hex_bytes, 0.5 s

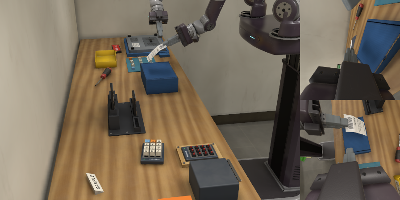R 42 462 1711, 8 74 -67, -99 -2 -14, 0. L 64 477 1595, -90 42 -12, 42 91 4, 0. Base. Camera 1496, -1 44 90, 100 2 0

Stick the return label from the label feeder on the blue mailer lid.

8208258268077F4806FFF7CE7FD8257FA8047F7FEB81181A802
